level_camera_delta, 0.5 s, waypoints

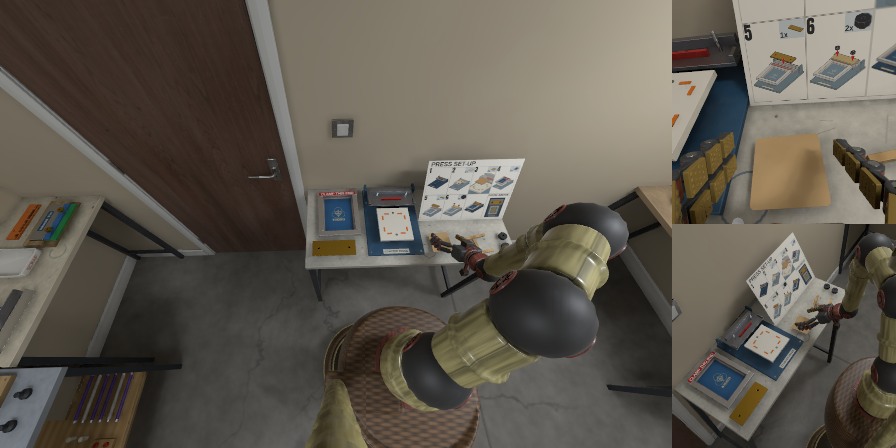R 487 978 472, -13 65 75, 99 9 10, 108. Base. Camera 1898, 0 87 49, 100 0 0

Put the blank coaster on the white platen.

R502534502500502502500 B500500500
